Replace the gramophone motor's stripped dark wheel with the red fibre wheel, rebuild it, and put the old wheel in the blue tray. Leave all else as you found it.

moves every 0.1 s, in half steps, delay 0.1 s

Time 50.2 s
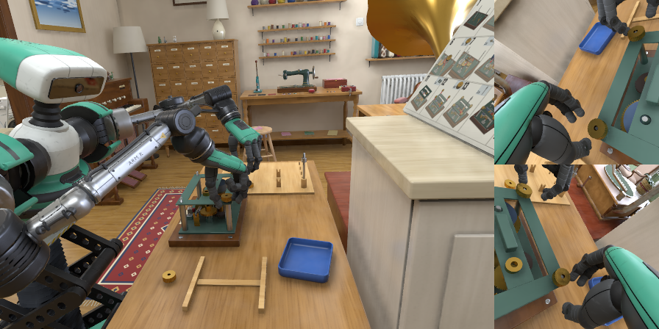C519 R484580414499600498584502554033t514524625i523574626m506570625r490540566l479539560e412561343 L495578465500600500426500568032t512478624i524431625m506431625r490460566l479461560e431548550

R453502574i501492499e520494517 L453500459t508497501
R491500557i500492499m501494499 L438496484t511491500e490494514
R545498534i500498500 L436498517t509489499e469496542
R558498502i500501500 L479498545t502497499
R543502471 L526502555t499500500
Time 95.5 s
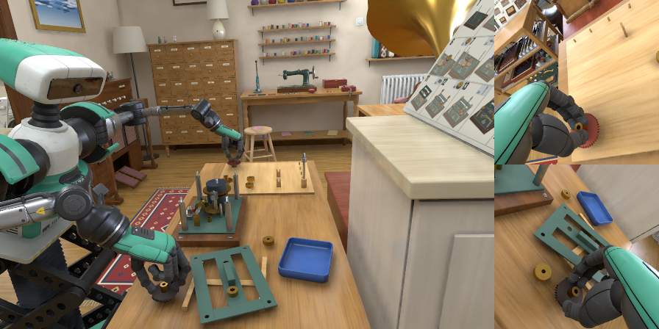C519 R456601371501600498596500526025t515527625i523567625m506567625r490540566l479539560e358550325 L483597547500600501402500481004t515464625i524445625m506444625r490459556l478459551e383554581

Lr499498499l500499499
R500498500t500498500i500502501m500502501 L500500500t501486495i498507497m499508496
R500492500 L500492500t502484494m499509496
R500482500i500502500 L502482499i499508497
R500468500 L501466497500504500500t501489497i499506498m500507497
R504458501 L499452492500506500500
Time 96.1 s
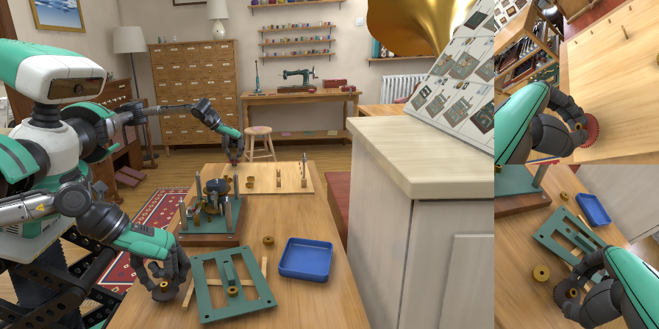C519 R456598371501600498596500526029t515525625i523569625m506569626r490540566l479539560e358550325 L483594547500600501402500482004t515463624i524445625m505444626r490457556l478458551e384554581

R519458506 L497444478500508500500
R535470512501500502500 L498444461500510500500t501489496
R557486515501502502500 L497456434500512500500
R578496519501502502500 L499466412500514500500e543490490
R590500523501502502500 L496472398500514500500e551486488
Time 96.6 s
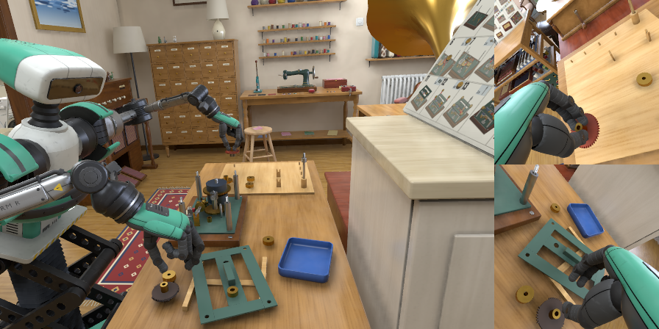C519 R469592375499600498597501526029t515525625i523569625m506569626r490540566l479539560e373556325 L483581532500600501400500492004t515464624i524445625m506445625r490457556l478458551e390552579

R590500523501502502500e600530522 L495474394500516500500t500488496m500508496e557480481
R578506521 L494476392501516502500
R562506516500502500500 L495472394498516501500t500487496
R537514509 L494472392498516501500t501485495i498507497m500509496
R518516505 L493474393500516500500t500489497i499505498m500507497
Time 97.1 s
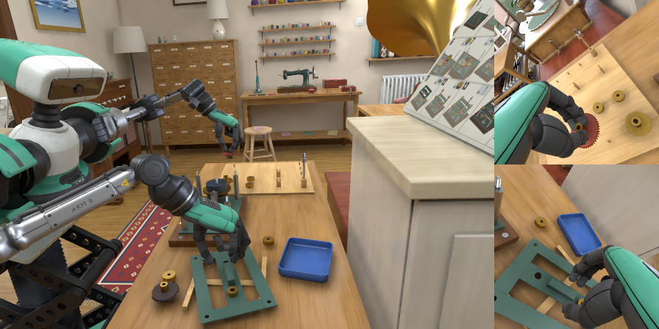C519 R485594379498600498597503524029t515525625i523569625m506569626r490540566l479539560e392562331 L482574504500600500400500506004t515464624i523446625m506445625r490457556l478458551e406548573

L494474392500516500500m500507496e565476456
L495474394500516500500e564474450
L497474394498516501500t501488496e562472444
L494476392498516501500e561474436
R500500500 L494476392499516498500e556474433
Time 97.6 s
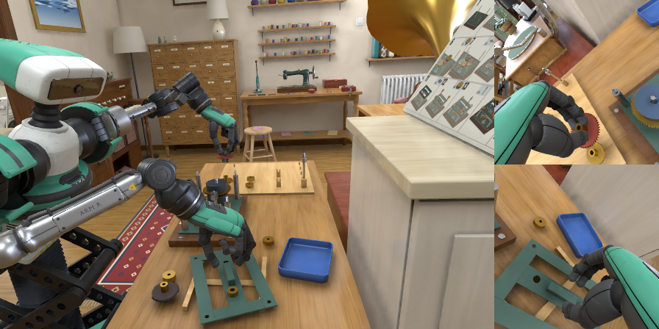C519 R486595379498600498597502524029t515525625i523569625m506569626r490540566l479539560e392563331 L481568476499600500402499520004t515464624i524446625m507444625r490457556l478458551e423541559

L494478392499516498500e552476428
L494480392499514498500e549480425
L494480392498514501500m499508496e545482420
L496484398498514501500t501486495i498506498m499509496e537482425
L497484406499514498500t501484494m499510495
